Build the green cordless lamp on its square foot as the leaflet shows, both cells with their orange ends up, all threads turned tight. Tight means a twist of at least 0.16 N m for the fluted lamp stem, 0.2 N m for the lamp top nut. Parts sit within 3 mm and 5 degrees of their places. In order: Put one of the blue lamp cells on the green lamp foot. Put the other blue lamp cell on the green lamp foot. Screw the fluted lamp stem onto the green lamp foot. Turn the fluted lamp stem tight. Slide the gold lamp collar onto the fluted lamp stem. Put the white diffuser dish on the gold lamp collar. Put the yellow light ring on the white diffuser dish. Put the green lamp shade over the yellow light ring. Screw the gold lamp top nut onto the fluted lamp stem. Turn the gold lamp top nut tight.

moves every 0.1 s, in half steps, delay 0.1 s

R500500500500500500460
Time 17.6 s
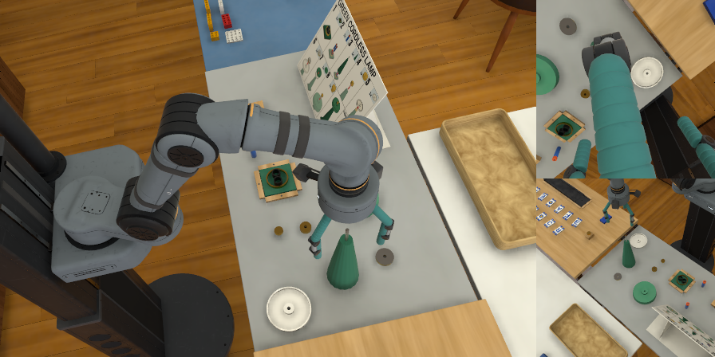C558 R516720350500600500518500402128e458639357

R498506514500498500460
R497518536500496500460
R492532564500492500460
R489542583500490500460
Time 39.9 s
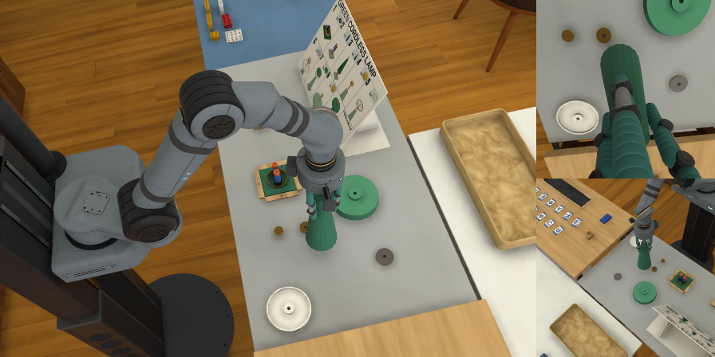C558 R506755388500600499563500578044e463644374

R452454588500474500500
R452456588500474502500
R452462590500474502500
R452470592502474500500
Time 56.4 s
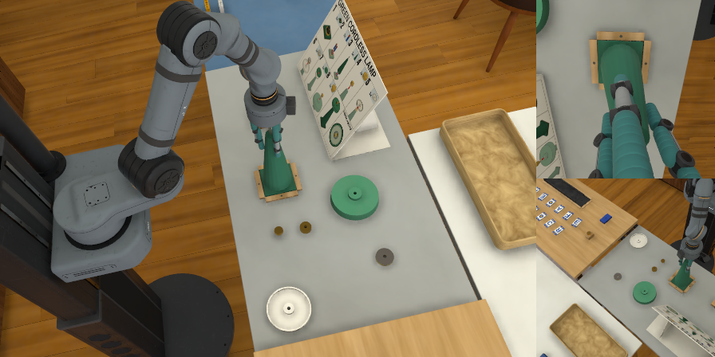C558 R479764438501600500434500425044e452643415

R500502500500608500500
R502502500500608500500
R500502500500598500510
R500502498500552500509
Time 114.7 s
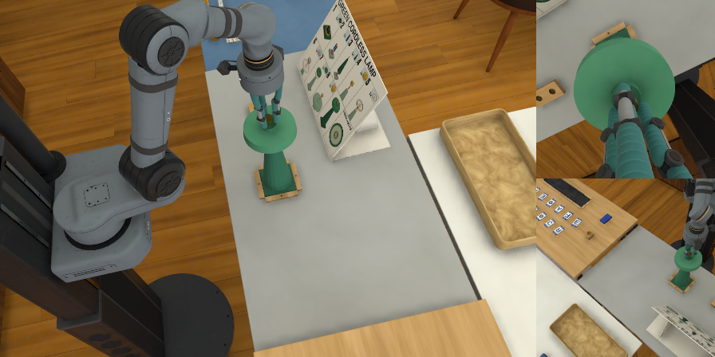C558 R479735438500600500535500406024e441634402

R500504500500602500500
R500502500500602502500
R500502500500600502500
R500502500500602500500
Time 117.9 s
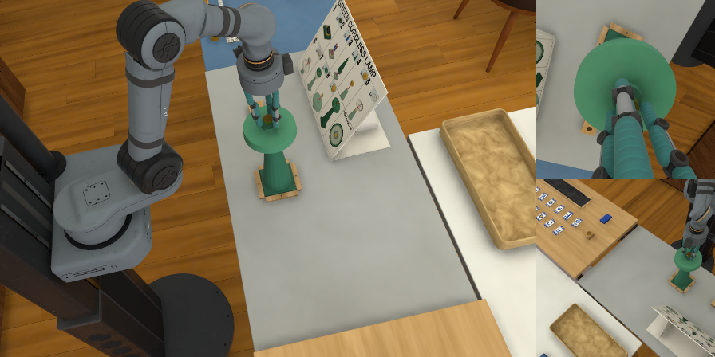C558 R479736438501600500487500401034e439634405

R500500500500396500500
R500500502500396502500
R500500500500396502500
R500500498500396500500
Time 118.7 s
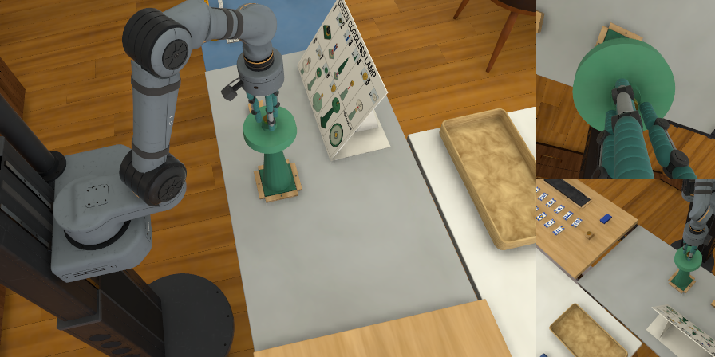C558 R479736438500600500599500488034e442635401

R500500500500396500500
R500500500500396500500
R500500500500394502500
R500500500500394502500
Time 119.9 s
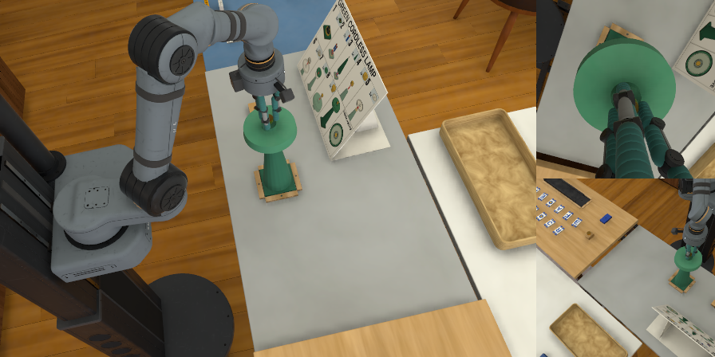C558 R479736438499600500527500596024e444637399

R500500500498608500500
R500500500500608500490
R500500500500608500500
R500500500500608500500
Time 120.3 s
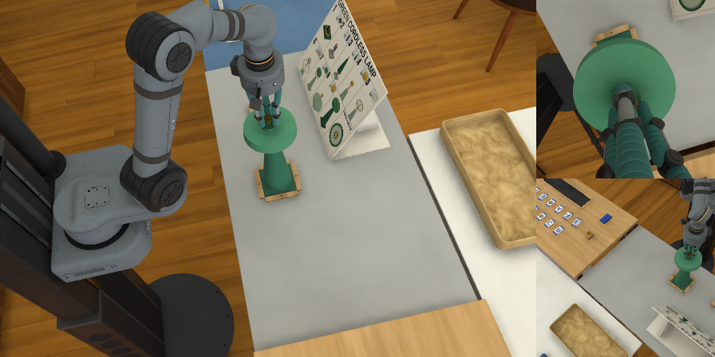C558 R479736438500600501588500547024e443636399

R500500500500608500500
R500500500500608500500
R500500500500608500500
R500500500500608500500
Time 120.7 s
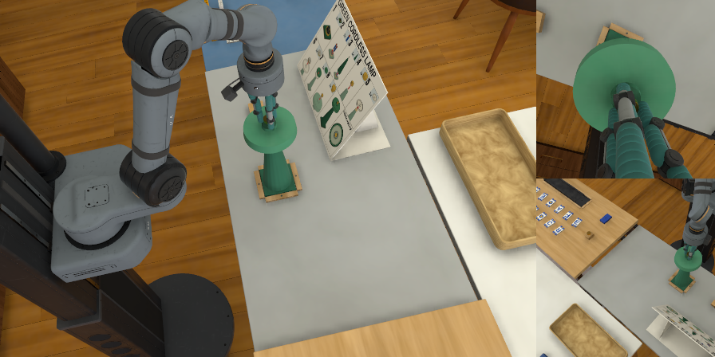C558 R479736438500600501595500468024e442635401

R500500500500608502500
R500500500500608502500
R500500500500608500500
R500500500500606500500
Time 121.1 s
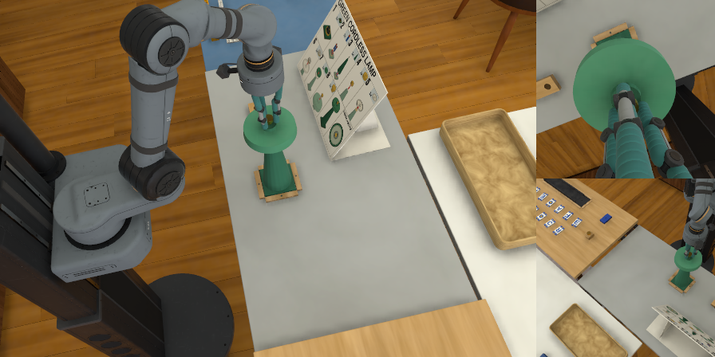C558 R479736438500600500543500410024e441634402

R500500500500608502500
R502500500500608502500
R500500500500608500500
R500500500498608500500
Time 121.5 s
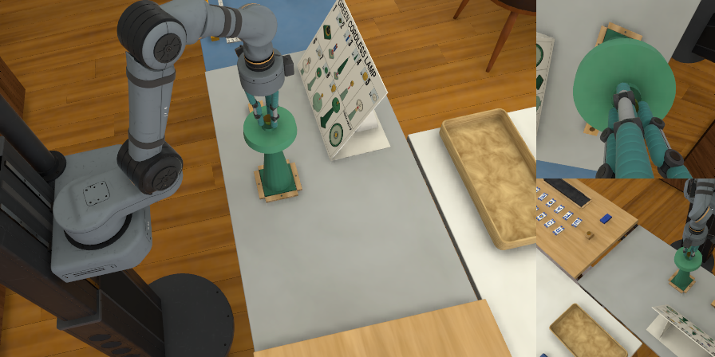C558 R479736438500600500464500407024e439634405

R500500500498608500500
R502500500500608500500
R502500500500608500500
R500500500498608500500
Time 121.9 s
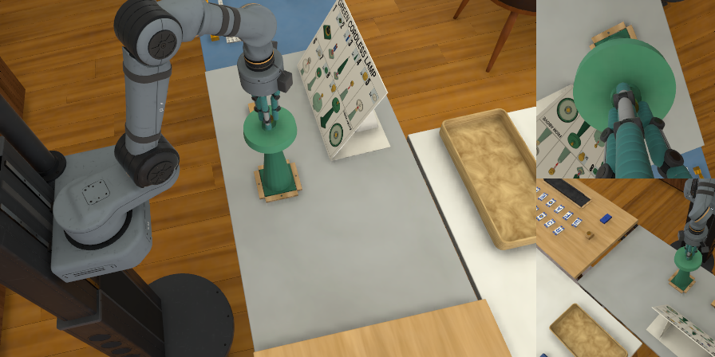C558 R479736438500600500408500462023e438634407

R500500500498608500500
R500500500498608500500
R502500500498606500500
R502500500500606500500
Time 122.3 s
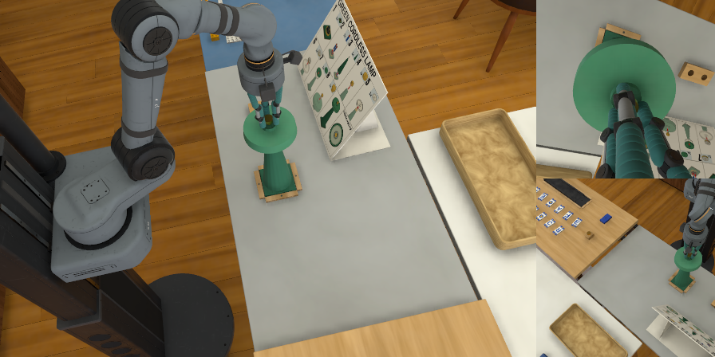C558 R479736438500600500409500541024e436634410

R500500500500600500500
R500500500498562500500
R500500500498522500500
R502500500500504500500
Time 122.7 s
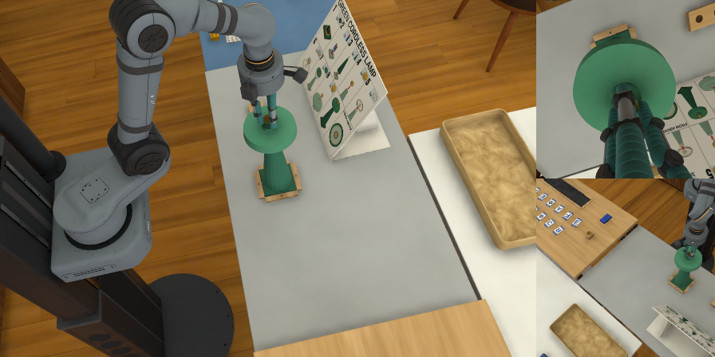C558 R479736438500600500446500584024e434634412

hold
hold
R500500500500488500510
R500500500500472500500
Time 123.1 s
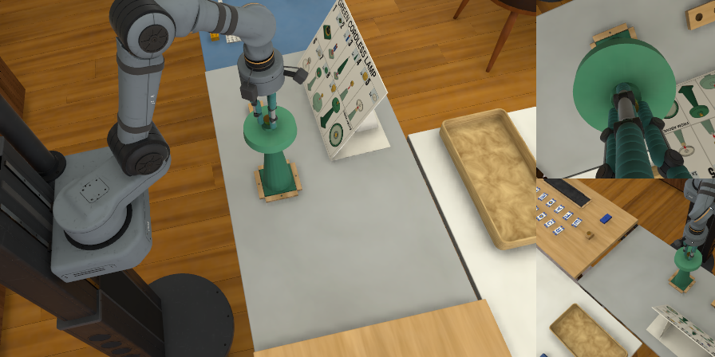C558 R479736438500600500446500584024e435634412

R500500500500440500500
R500500498500410500500
R500500498500394500500e513500482
R500500500500392500500
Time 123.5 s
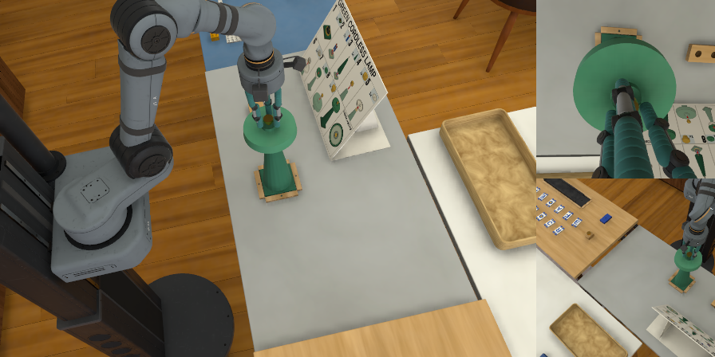C558 R479736438500600499411501546034e435634411

R500500500500392502500
R500500500502392502500
R500500500502394500500
R500500498502394500500
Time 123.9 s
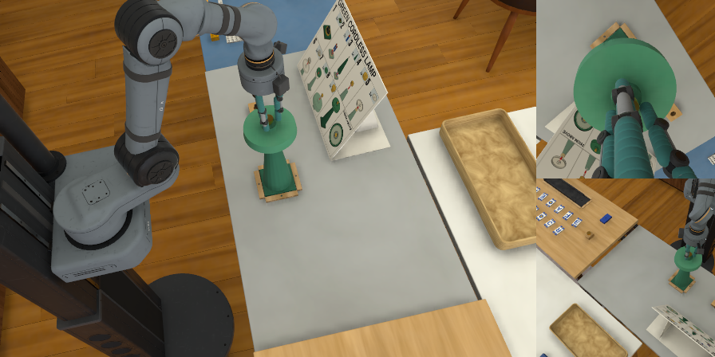C558 R479736438500600499406500467034e438634408

R500500500500392500500
R500500500500392500500
R500500500502392500500
R500500500502392500500
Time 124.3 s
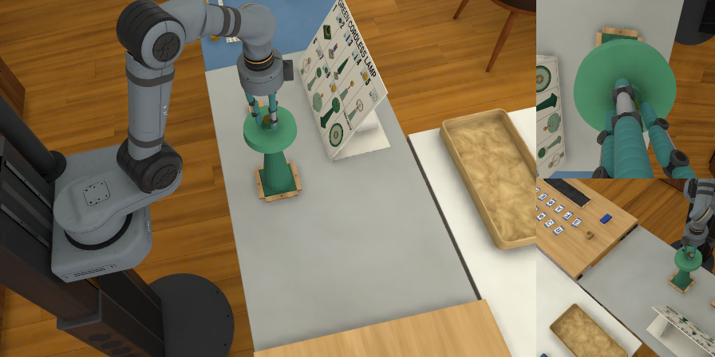C558 R479736438501600499458500409034e439634405

R500500500500392500500
R500500500500392500500
R500500500500392502500
R500500500500392502500
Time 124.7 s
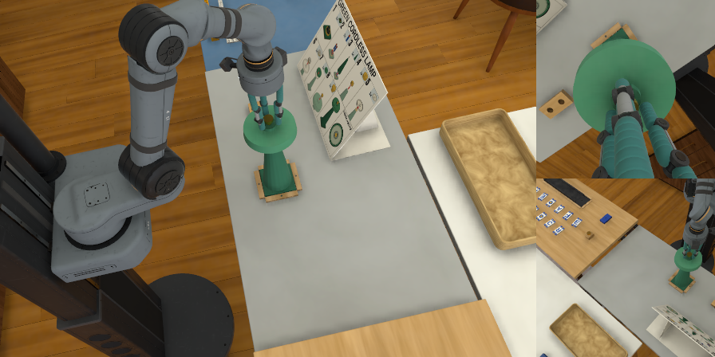C558 R479736438501600500538500407034e440634403

R500500500500394500500
R500500500502394500500
R500500500500392500500
R500500500500392500500
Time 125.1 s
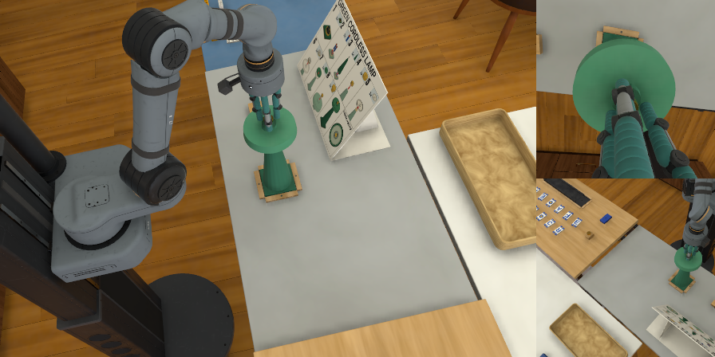C558 R479736438500600500593500463034e442635401

R500500500500392500500
R500500500500392502500
R500500500500392502500
R500500500500392500500
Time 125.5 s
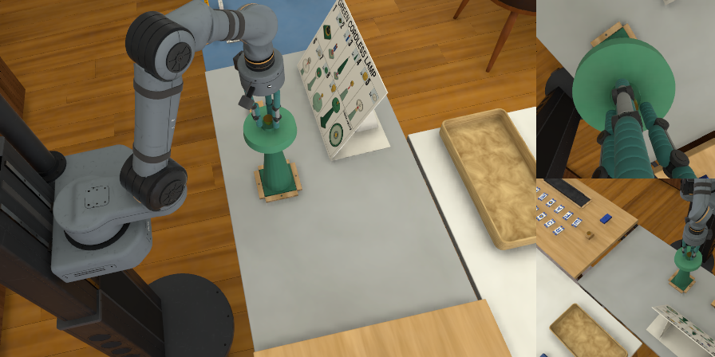C558 R479736438500600500591500542034e443636400

R500500500502392500500
R498500500502392500500
R500500500500394500500
R502500500500402500483
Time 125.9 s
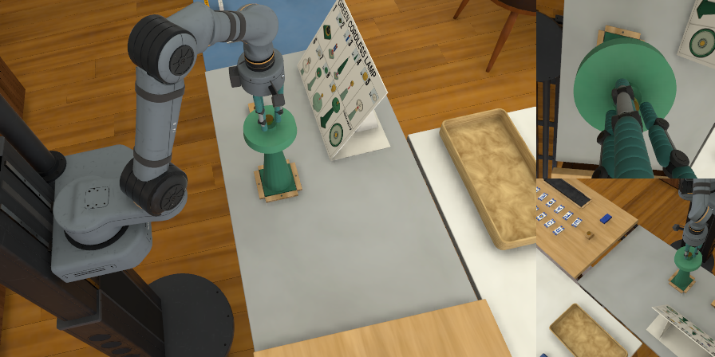C558 R479736438499600500532500595034e444637399

R500500500
R498500500500504500500
R500500500500558500500
R500500500500592500500
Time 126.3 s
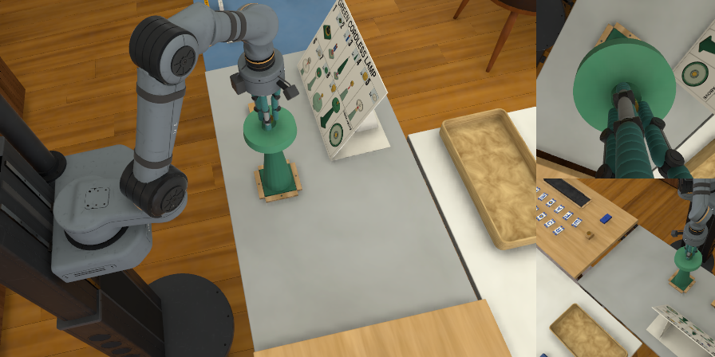C558 R479736438499600500509500600024e444637399

R500500500500606500500
R500500500500608500500
R500500500500608500490
R500500500498608500500
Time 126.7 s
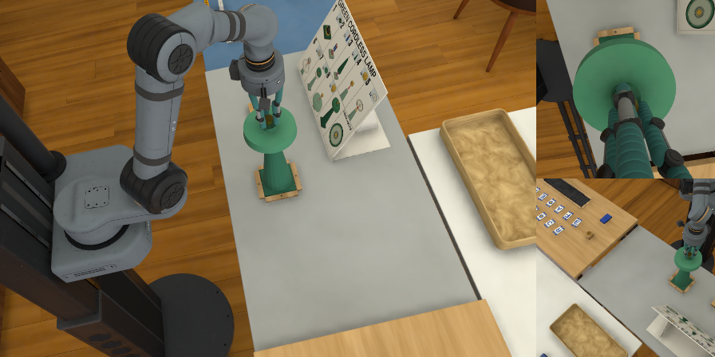C558 R479736438500600501577500564024e444636399

R500500500498608500500
R500500500500610500500
R500500500500608500500
R500500500500606500500
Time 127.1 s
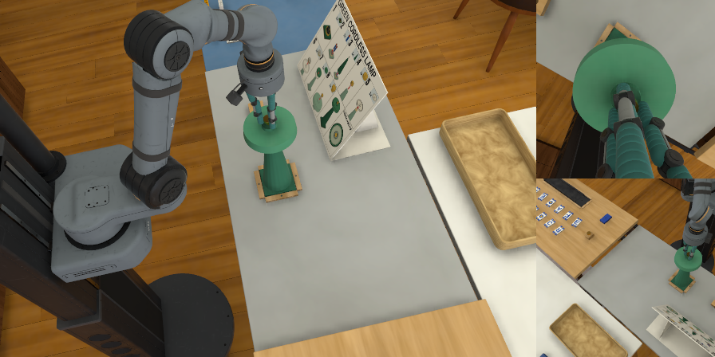C558 R479736438500600501599500488024e443635400

R500500500500608500500
R500500500500608500500
R500500500500608500500
R502500500500608502500
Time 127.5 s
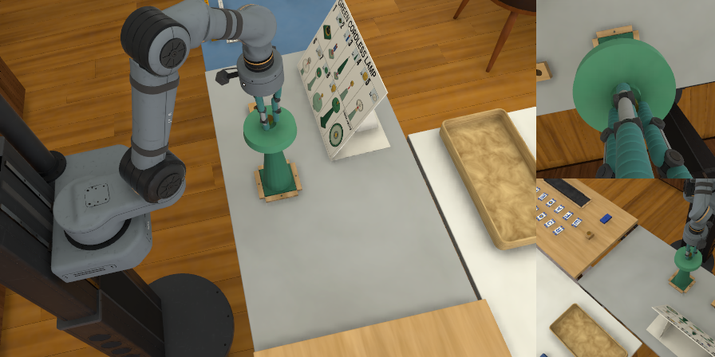C558 R479736438501600500560500420024e441635402

R502500500500608502500
R500500500500608500500
R500500500500608500500
R500500500500608500500
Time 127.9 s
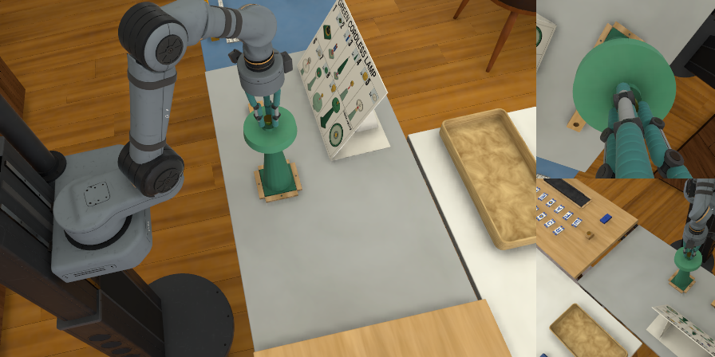C558 R479736438501600500483500401024e440634404

R502500500500608500500
R502500500500608500500
R500500500500608500500
R500500500500608500500
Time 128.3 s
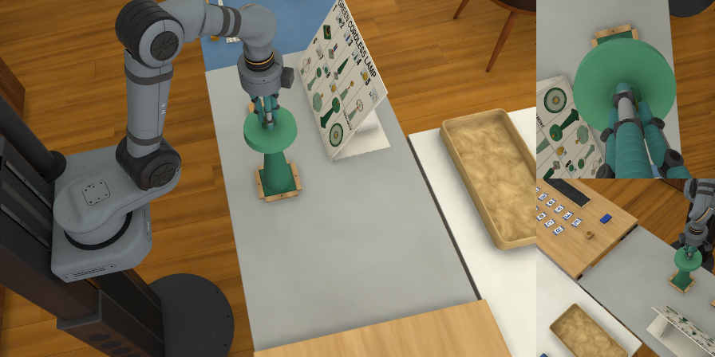C558 R479736438500600500417500444024e438634406

R500500500500608500500
R500500500500608502500
R500500500500608502500
R500500500498608500500
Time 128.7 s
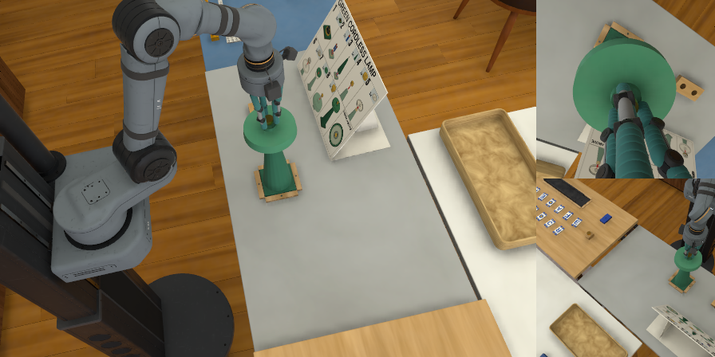C558 R479736438500600500402500521024e437634409

R500500500498608500500
R502500500500600500500
R500500500500564500500
hold
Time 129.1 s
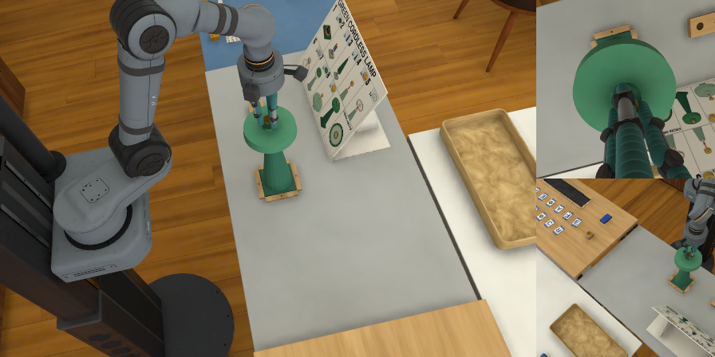C558 R479736438500600500443500582024e435634411

hold
hold
R500500500500488502510
R502500500500472502500
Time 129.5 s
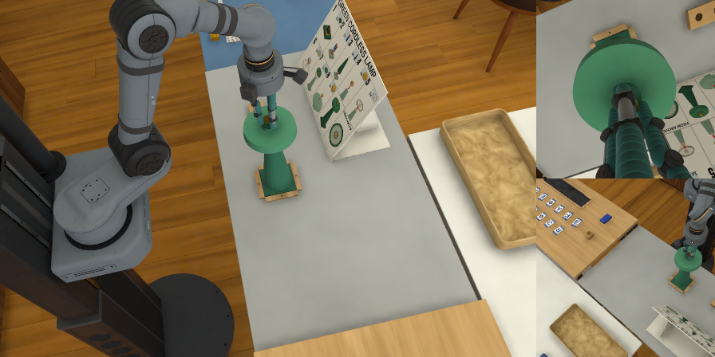C558 R479736438500600500445500584024e434634412

R502500500500440500500
R500500500500410500500
R498500498500394500500
R500500500500392500500
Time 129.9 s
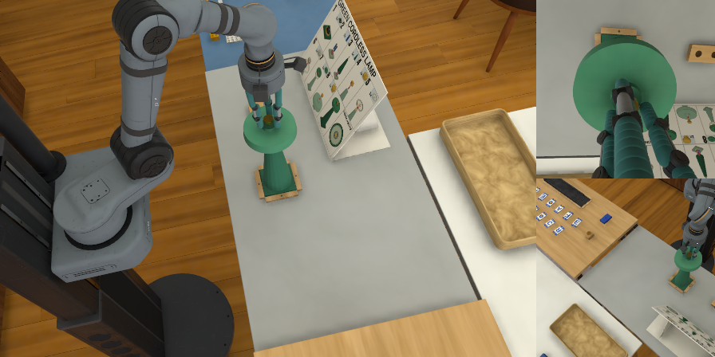C558 R479736438500600499411500546034e436634411

R500500500502392500500
R500500500502392500500
R500500500500392500500
R500500500500392500500
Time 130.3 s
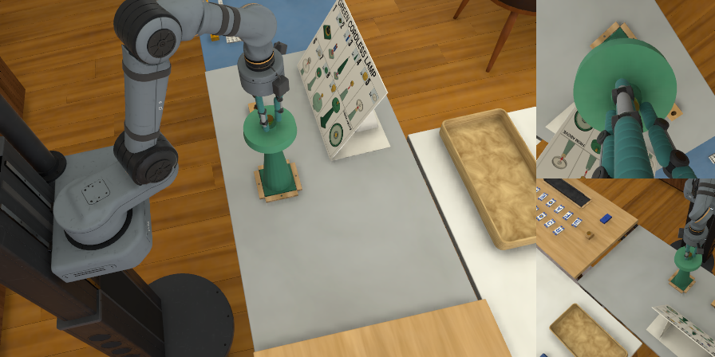C558 R479736438500600499405500468034e437634408

R500500500502392500500
R500500500502392500500
R500500498500392500500
R500500500500394500500
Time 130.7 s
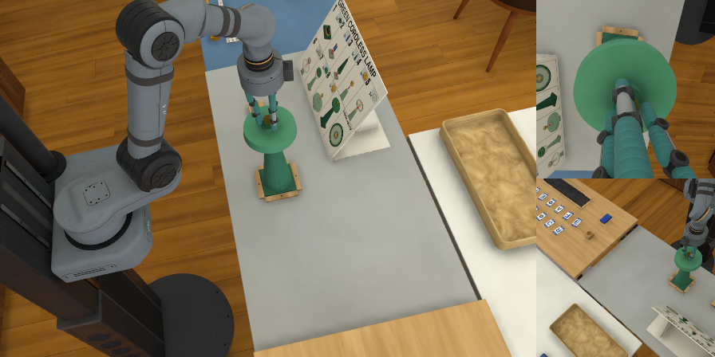C558 R479736438501600500459500409034e439634406

R500500500500394502500
R500500500500392502500
R500500500502392500500
R500500500502392500500
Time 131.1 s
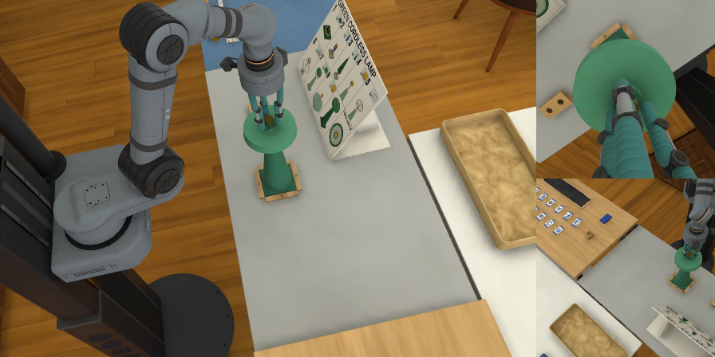C558 R479736438501600500538500407034e440635404

R500500500500392500500
R500500500500392500500
R500500500500392502500
R500500500500392502500
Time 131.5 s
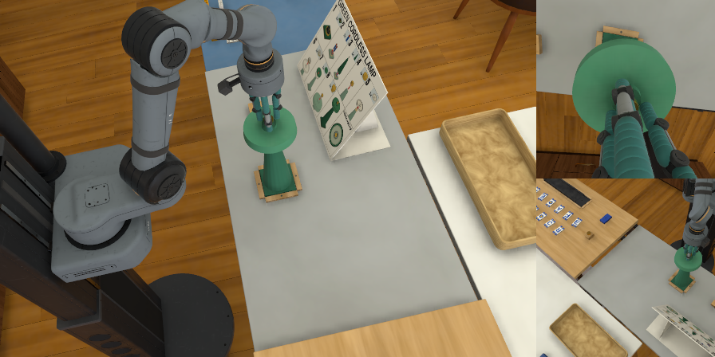C558 R479736438501600500593500463034e442635402

R500500500500392500500
R500500500502392500500
R500500500502392500500
R500500500500392500500
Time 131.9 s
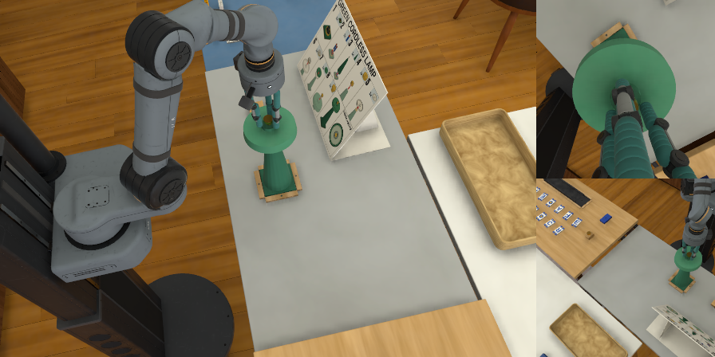C558 R479736438500600500591500542034e443636400

R500500500500392500500
R500500500500394500500
R500500500500394500500
R500500500500402500483
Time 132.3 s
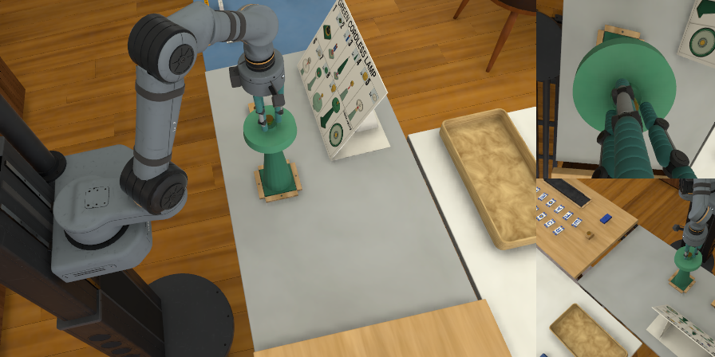C558 R479736438500600500533500595034e444637399

hold
R500500500500504500500
R500500500500556500500
R500500500500592500500
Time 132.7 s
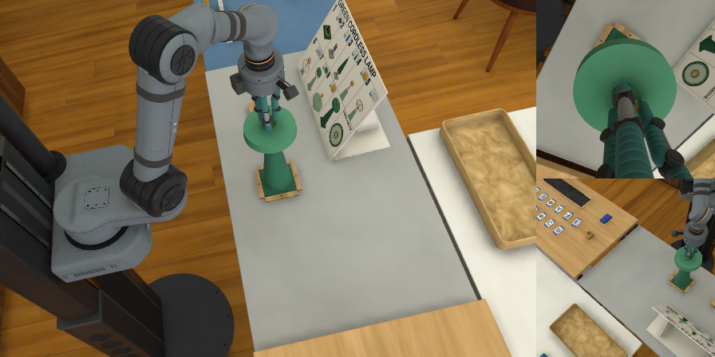C558 R479736438500600500509500600024e444637399

R500500500500606500500
R500500500500608500500
R500500500500608500490
R500500500500608500500
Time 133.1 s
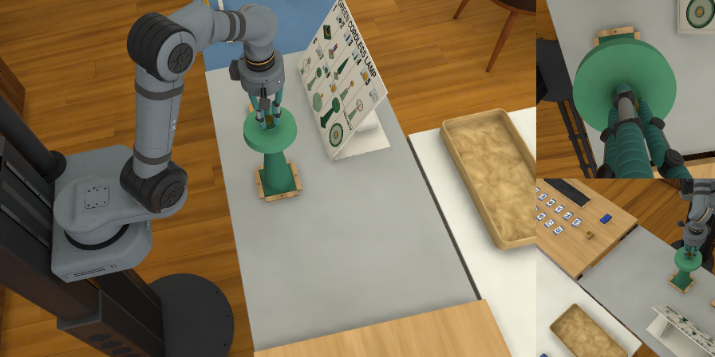C558 R479736438500600500577500564024e444636400

R500500500500608500500
R500500500500608500500
R500500500500608500500
R500500500500608500500
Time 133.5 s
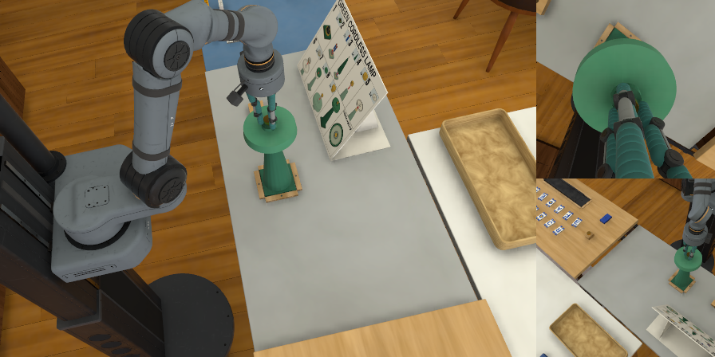C558 R479737438500600501599500489024e442635401

R500500500500608500500
R500500500500608500500
R500500500500610502500
R500500500500608502500
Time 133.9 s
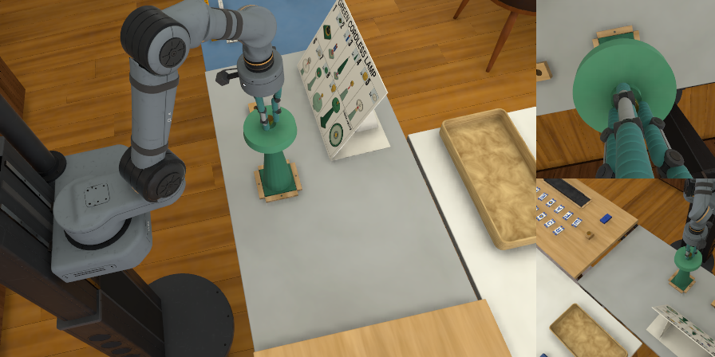C558 R479737438501600501560500420024e441635402

R500500500498608500500
R500500500498608500500
R500500500500608500500
R500500500500608500500
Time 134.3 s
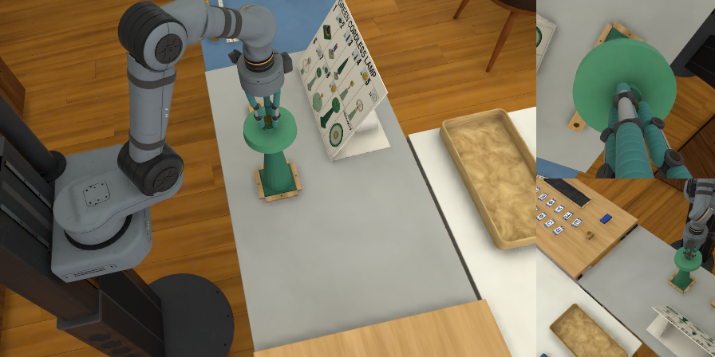C558 R479737438500600500483500401023e440634404

R500500500500608500500
R500500500500606500500e499500506
R500500500500606502500
R500500500500608502500
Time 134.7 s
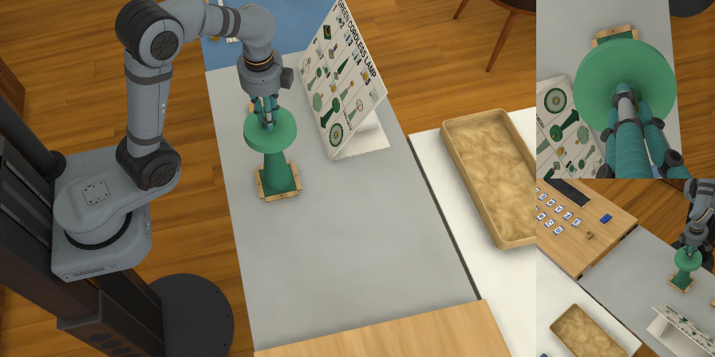C558 R479737438501600500417500444023e438634406

R500500500498608500500
R500500500498608500500
R502500500500608500500
R500500500498608500500
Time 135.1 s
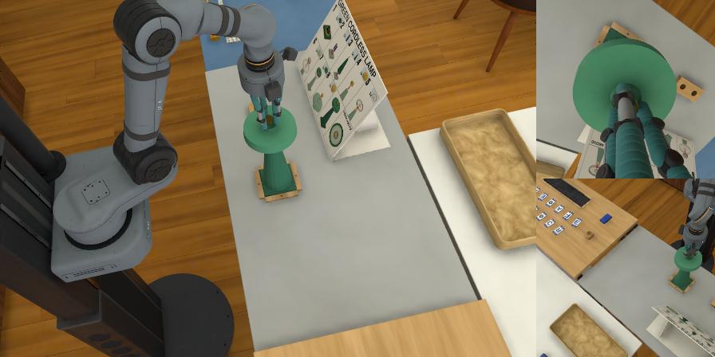C558 R479737438500600500402500521024e437634408

R500500500498608500500
R500500500500602500500
R502500500500562500500
R502500500500522502500
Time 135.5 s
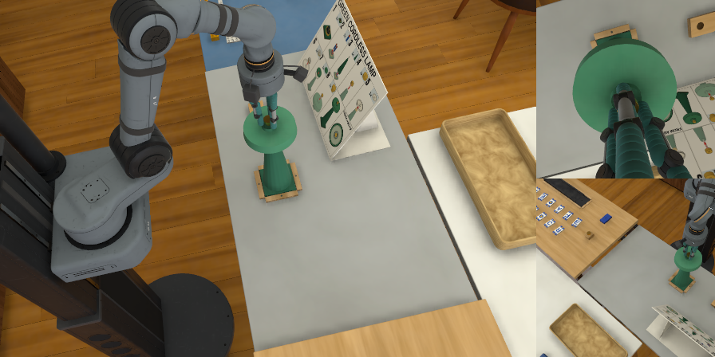C558 R479737438500600500443500582024e435634411

hold
hold
R500500500500488500510
R500500500500472500500
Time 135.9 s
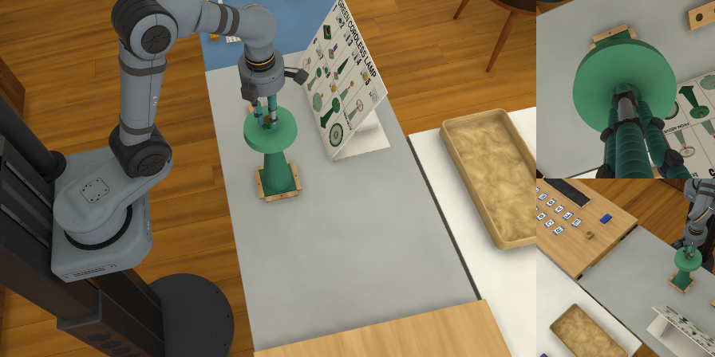C558 R479737438500600500446500584024e435634411

R500500500500440500500
R500500500500410500500
R500500500500394500500
R500500500500392500500
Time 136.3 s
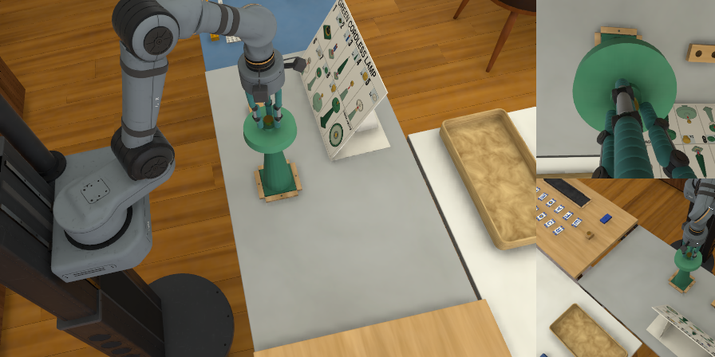C558 R479737438500600500411500546034e436634410

R500500500500392500500
R500500498500392500500
R500500498500392500500
R500500500502392502500
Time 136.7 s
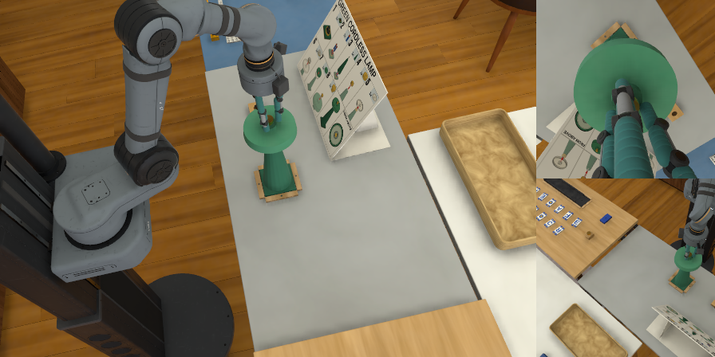C558 R479737438501600499406500467034e438634408

R500500500502392502500
R500500500500392500500
R500500500500392500500
R498500500502392500500
